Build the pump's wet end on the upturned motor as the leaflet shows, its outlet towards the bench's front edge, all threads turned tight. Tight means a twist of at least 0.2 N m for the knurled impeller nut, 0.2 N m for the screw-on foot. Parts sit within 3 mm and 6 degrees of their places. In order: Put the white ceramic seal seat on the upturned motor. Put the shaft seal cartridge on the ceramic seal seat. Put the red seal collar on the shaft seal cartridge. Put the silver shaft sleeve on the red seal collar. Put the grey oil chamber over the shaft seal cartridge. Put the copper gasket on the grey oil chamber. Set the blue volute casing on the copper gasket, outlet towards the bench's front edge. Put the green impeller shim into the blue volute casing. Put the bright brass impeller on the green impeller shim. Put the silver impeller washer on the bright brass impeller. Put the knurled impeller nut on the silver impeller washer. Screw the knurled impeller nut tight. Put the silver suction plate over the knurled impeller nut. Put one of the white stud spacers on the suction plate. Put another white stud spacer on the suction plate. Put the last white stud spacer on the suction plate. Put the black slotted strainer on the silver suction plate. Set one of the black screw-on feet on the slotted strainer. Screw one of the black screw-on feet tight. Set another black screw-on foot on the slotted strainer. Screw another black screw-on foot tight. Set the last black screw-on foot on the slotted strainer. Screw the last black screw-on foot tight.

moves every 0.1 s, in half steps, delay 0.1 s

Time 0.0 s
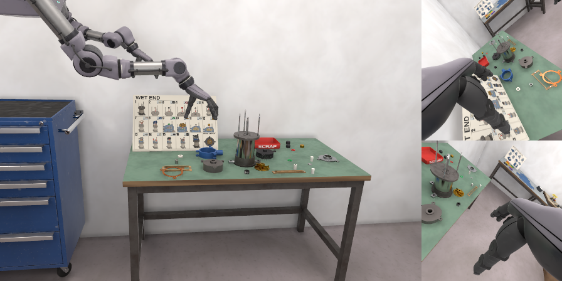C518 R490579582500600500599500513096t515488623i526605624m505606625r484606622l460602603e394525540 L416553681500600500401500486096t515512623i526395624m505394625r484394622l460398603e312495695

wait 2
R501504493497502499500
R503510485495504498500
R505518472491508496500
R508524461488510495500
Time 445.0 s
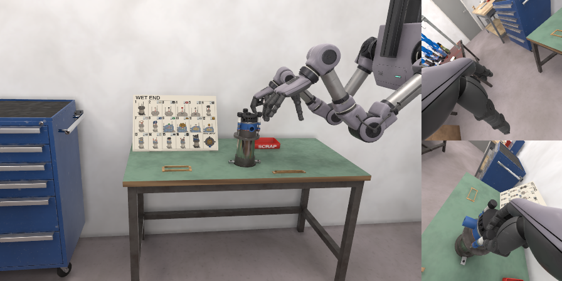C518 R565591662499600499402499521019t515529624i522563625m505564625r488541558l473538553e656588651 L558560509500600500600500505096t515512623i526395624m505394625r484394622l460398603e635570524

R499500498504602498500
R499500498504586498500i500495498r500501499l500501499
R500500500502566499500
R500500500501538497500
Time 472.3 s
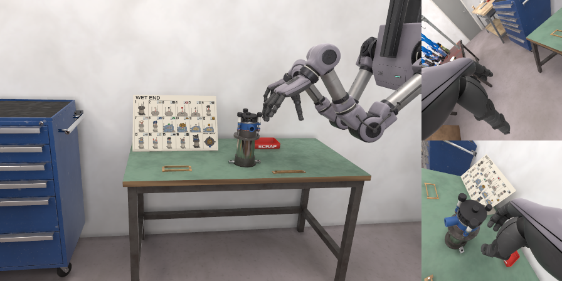C518 R582579662490600500425493566040t515520624i523575625m505575625r489540567l473538560e659589633 L558560509500600500600500505096t515512623i526395624m505394625r484394622l460398603e635570524

R583480505500500513500t500498500i500501500m500501500
R573484504500500512500t500495500i500504500m500504500
R558486502498500508500t500494500i501505500m500505500
R535492501500500504500
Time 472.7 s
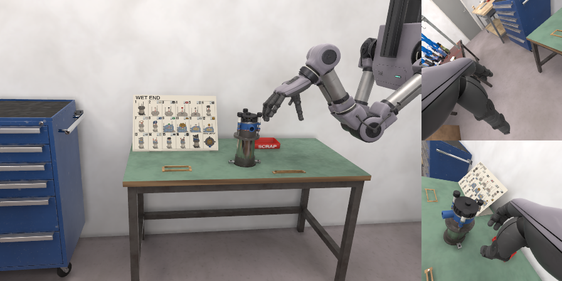C518 R598575663480598499426486566047t515516624i523577625m505578625r489540567l473538560e673592630 L558560509500600500600500505096t515512623i526395624m505394625r484394622l460398603e635570524

hold
hold
Ri500501500
hold
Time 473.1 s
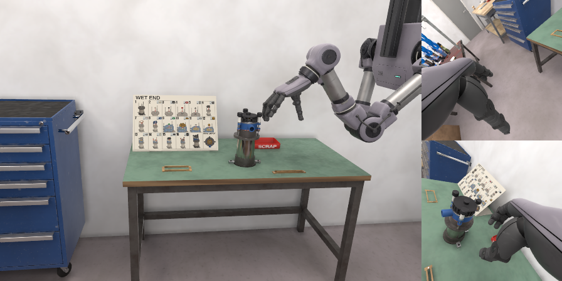C518 R600574663479598500427485566054t515512624i524581625m505581625r489540567l473538560e676592629 L558560509500600500600500505096t515512623i526395624m505394625r484394622l460398603e635570524

hold
hold
hold
hold
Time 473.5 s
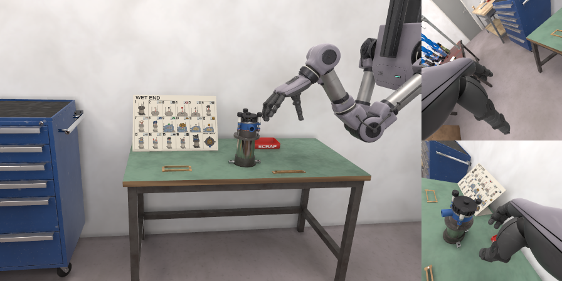C518 R600574663479598500427485566055t515512624i524582625m505581625r489540567l473538560e676592629 L558560509500600500600500505096t515512623i526395624m505394625r484394622l460398603e635570524

hold
hold
hold
hold
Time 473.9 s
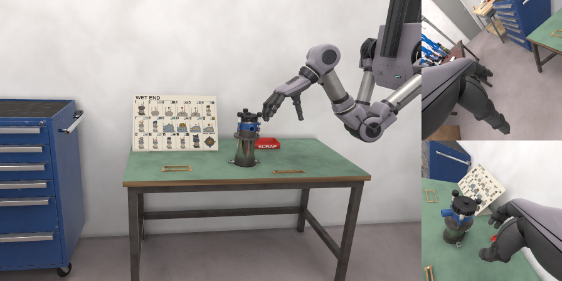C518 R600574663479598500427485566055t515512624i524582625m505581625r489540567l473538560e676592629 L558560509500600500600500505096t515512623i526395624m505394625r484394622l460398603e635570524

done
